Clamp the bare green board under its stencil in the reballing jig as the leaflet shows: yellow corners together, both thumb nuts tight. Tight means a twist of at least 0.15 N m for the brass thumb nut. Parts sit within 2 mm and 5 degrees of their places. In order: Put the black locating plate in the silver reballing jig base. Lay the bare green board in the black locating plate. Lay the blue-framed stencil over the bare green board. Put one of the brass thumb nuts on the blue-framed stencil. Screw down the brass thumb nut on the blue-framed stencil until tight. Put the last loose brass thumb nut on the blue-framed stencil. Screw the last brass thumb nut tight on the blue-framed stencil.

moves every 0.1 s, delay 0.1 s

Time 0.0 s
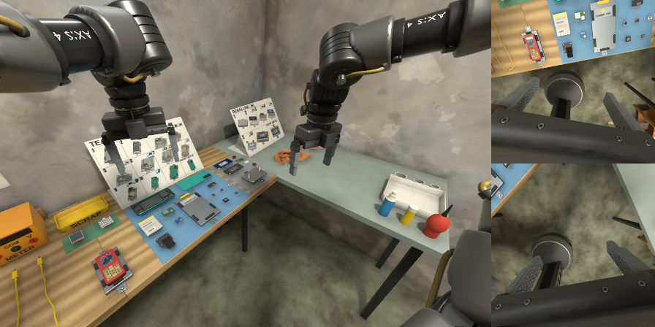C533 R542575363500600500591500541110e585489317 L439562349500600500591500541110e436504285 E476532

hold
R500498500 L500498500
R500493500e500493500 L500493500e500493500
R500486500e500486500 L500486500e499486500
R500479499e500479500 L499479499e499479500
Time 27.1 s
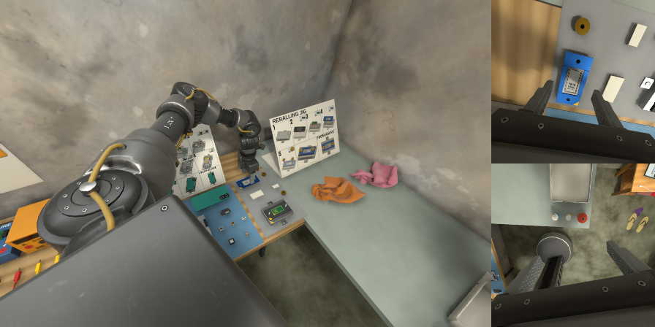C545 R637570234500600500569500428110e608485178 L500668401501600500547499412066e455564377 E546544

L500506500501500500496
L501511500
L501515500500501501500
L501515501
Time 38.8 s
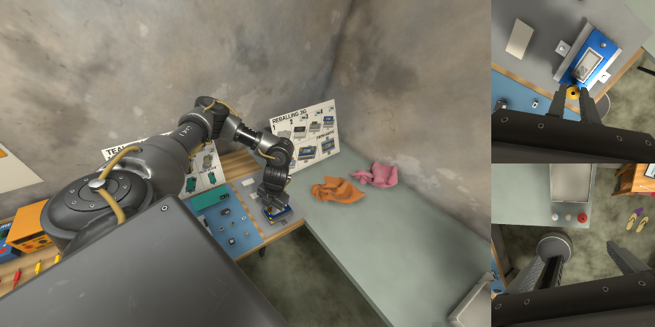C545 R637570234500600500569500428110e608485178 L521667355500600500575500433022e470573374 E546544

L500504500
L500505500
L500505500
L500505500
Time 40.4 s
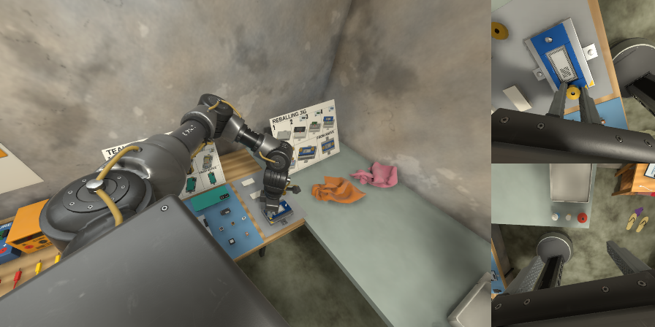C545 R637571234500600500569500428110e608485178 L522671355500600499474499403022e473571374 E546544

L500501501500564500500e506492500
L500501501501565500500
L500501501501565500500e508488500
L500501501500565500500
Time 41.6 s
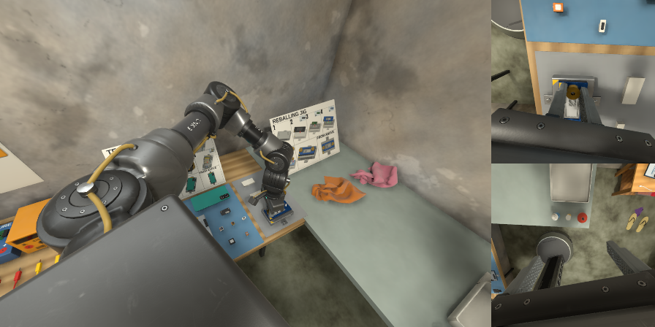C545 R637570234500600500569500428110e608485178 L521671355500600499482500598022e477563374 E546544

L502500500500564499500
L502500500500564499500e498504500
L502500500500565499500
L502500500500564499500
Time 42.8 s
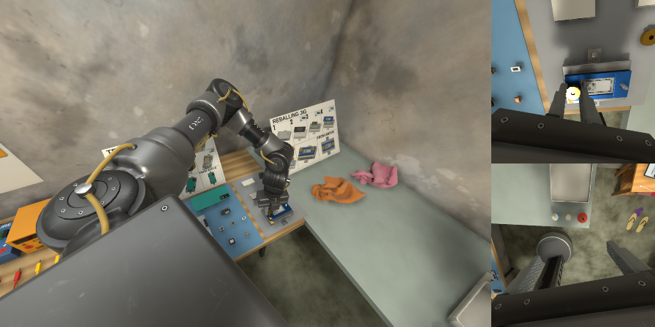C545 R637570234500600500569500428110e609485178 L521671355500600500599500517022e479561374 E546544

L501500500500463500500
L500500500500447500500
L500500500500438500500
L499501500500437500500
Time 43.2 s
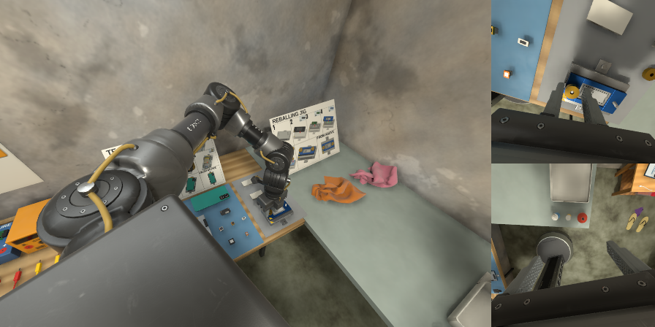C545 R637571234500600500569500428110e608485178 L522671355500600500574500567031e477564374 E546544

L500500500500437500500e495509500
L499500499500437500500
L500500500500436500500
L500500500500437500500
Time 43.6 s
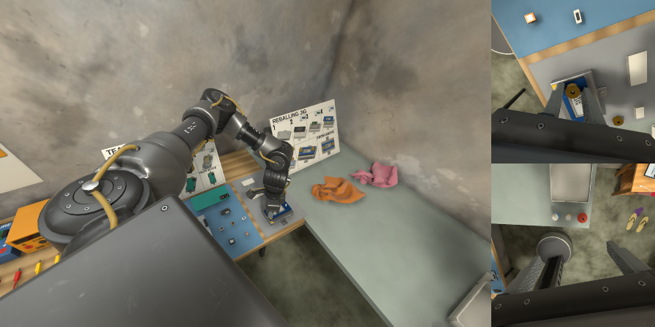C545 R637570234500600500569500428110e608485178 L521671355500600500495500600031e475568374 E546544

L500500500500437500500e497508499
L500500499500436500500
L500500500500436500500
L500500500500437500500
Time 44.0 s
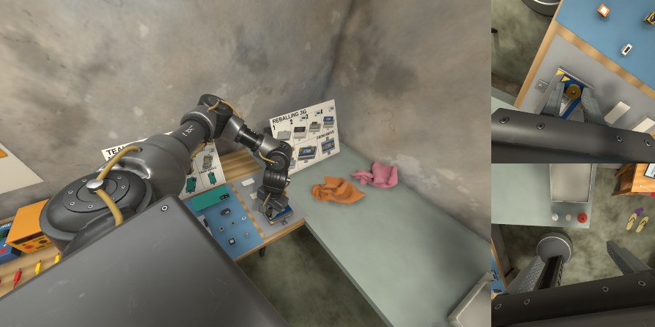C545 R637571234500600500569500428110e608485178 L522671355500600500420501560031e472571374 E546544

L500500500500437501500e498507499
L500500500500436501500
L500500500500437500500
L500500500500437500500
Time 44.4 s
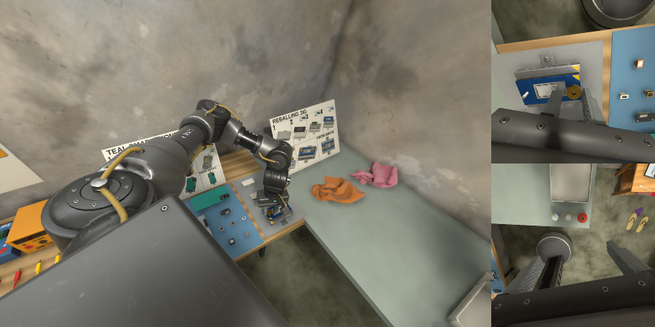C545 R637571234500600500569500428110e608485178 L522671355500600500403500476031e471575374 E546544

L499500500500436500500e497507499
L500500500500437500500e501503499
L500500499500436500500e502498500
L500500499500436500500
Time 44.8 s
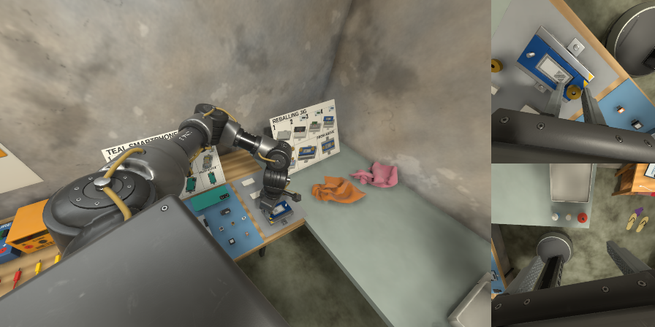C545 R637570234500600500569500428110e608485177 L522671355500600500457500410031e469578373 E546544

L500500500499437500500e498501500
L499500500499436500500e502498500
L500499501500437500500
L500500500500440501500
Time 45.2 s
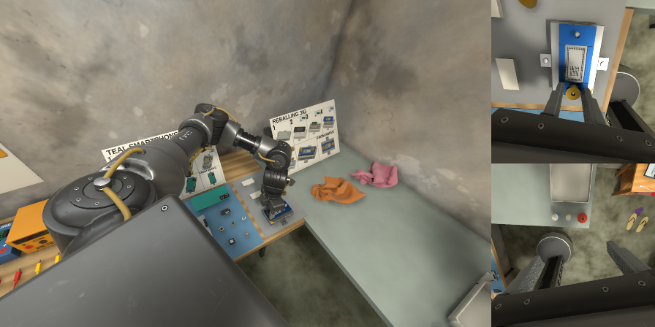C545 R637571234500600500569500428110e608485178 L522671355500600500542500409031e469577373 E546544

L500500500500460500500e499504499
L500500500500483500500
hold
hold
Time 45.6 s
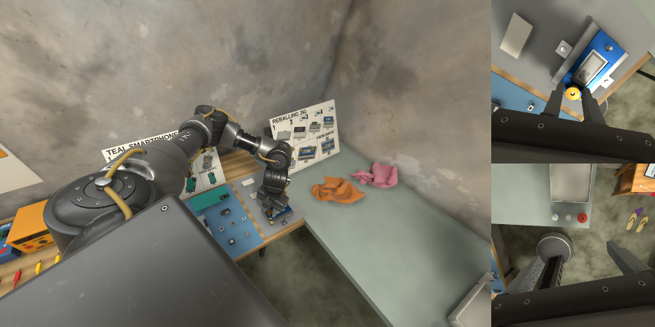C545 R637571234500600500569500428110e608485178 L521671355500600500578500438031e469579373 E546544

hold
L500500500500508500485
L500500500500519500500
L500499500500537500500
L501499500500553500500e503491502
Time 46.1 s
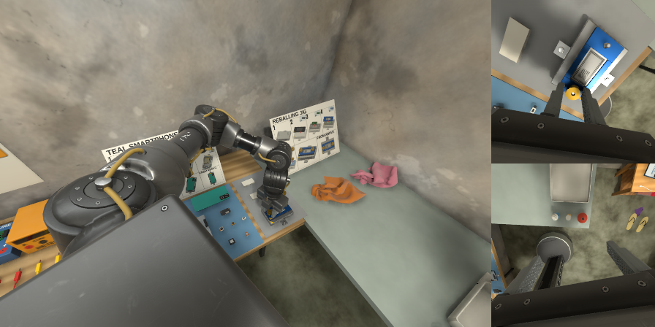C545 R637571234500600500569500428110e608485178 L521671355500600500571500429024e469578373 E546544

L500499500500563499500
L500499500500565499500
L500499500500565500492
L500499500500564500500e507489501
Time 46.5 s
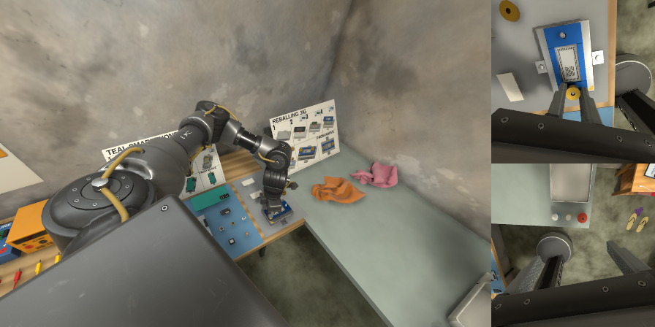C545 R637571234500600500569500428110e608485178 L521671355501600500498500400023e470575374 E546544

L500499501500564500500
L500499501500566500500
L500499501501566500500
L500499501501565499500e505488501
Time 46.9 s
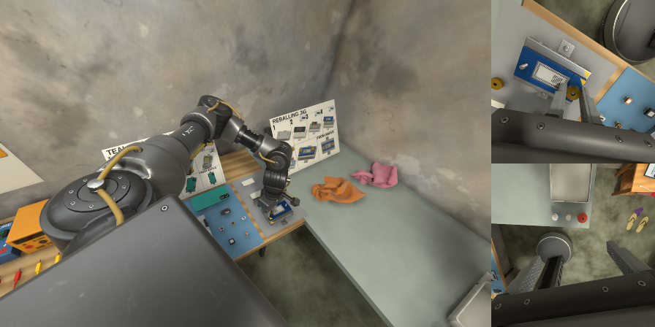C545 R637571234500600500569500428110e608485178 L521671355500600499421499438023e472572374 E546544

L500499501500565499500
L501499501500565500500
L501499501501565500500
L501499501501564499500e507489500
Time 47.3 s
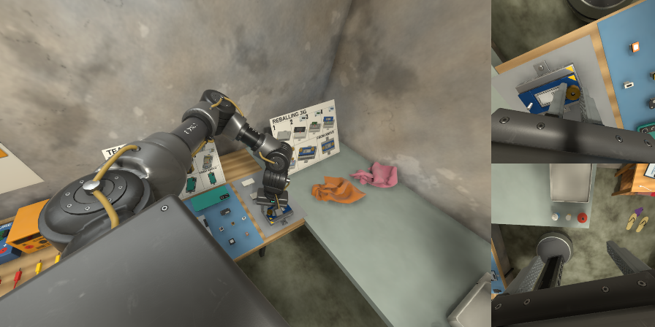C545 R637571234500600500569500428110e609485178 L521671355500600499403500524023e475568374 E546544

L501499501500566499500
L501499501500566499500
L501499501500565499500e502494500
L501499501500565499500
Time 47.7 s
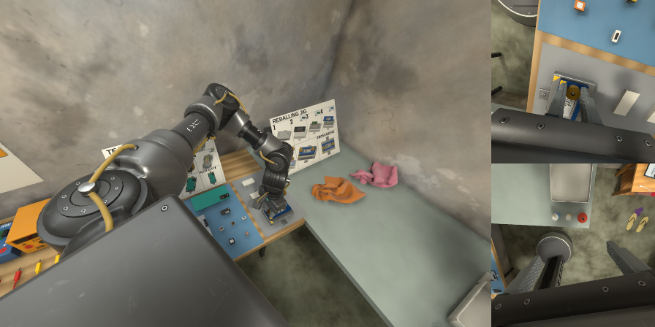C545 R637570234500600500569500428110e608485178 L521671355500600499458500591023e477564374 E546544

L502499501500564500500e500500500
L502499500500565500500
L502499500500565499500
L502499500500564499500e499502500
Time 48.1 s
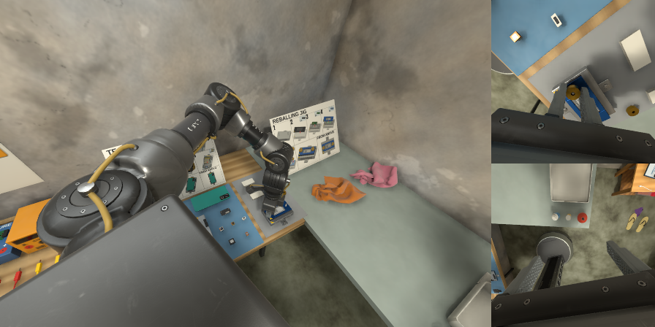C545 R637571234500600500569500428110e609485178 L521671355499600500545501589023e478564374 E546544

L501499500500565499500
L501499500500561499500
L501499500500541500500
hold
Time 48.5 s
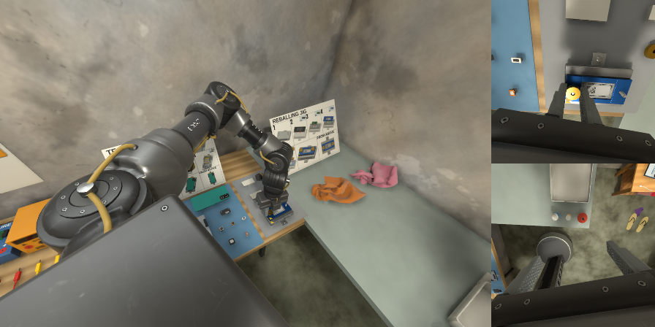C545 R637571234500600500569500428110e608485177 L521671355500600500597500522023e478563374 E546544

L501499500500503500500
hold
hold
L501499500500492500514
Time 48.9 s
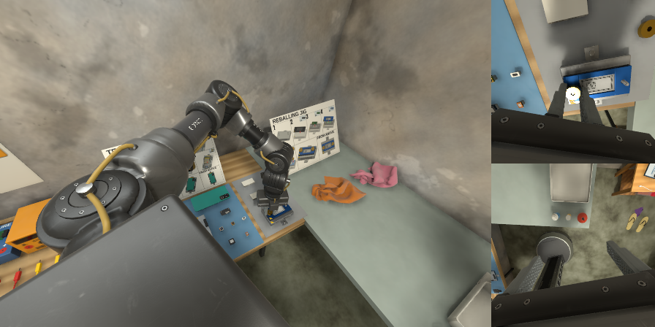C545 R637571234500600500569500428110e608485178 L521671355500600500600500507023e479562374 E546544

L501499500500481500507
L501499500500462500500
L500500500500446500500
L499501499500437500500
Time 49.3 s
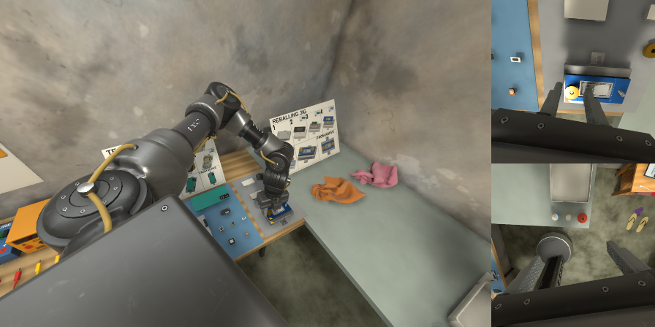C545 R637571234500600500569500428110e608485178 L522671355500600500591500541031e478563374 E546544

L499501500500436500500
L499500500500435500500
L500500500500435500500e495507500
L500500499500435500500
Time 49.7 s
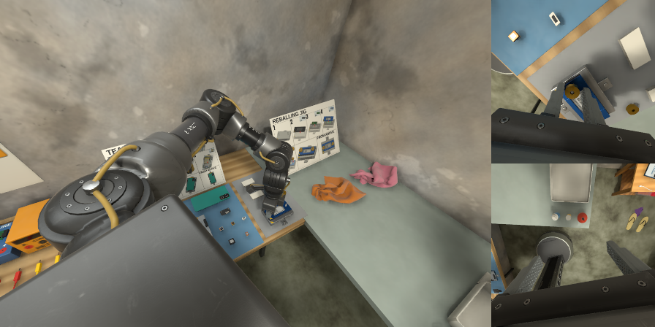C545 R637571234500600500569500428110e608485177 L522671355500600499525501597030e474568374 E546544

L500500500500435500500
L499500500500435501500
L500500500500435501500
L500500500500435500500e497508499
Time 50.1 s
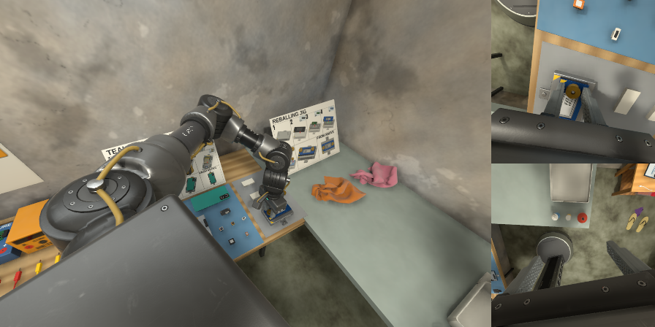C545 R637571234500600500569500428110e608485178 L521671355500600499440500580030e472572374 E546544

L500500500500435500500
L500500499500435500500
L500500499500435501500
L500500500500434501500
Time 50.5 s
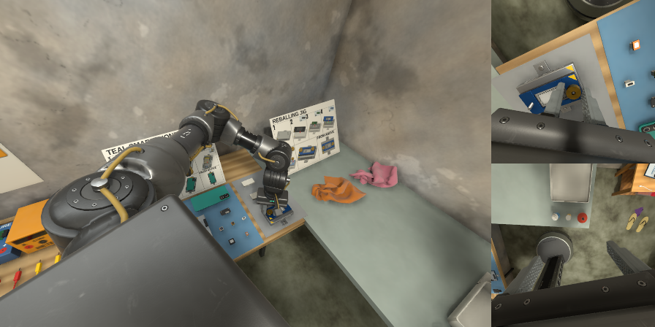C545 R637571234500600500569500428110e608485178 L522671355500600499400500503030e470575374 E546544

L500500501500435500500e498505499
L500500500500436500500e499501500
L500500500500436500500e502498500
L500500500500436501500
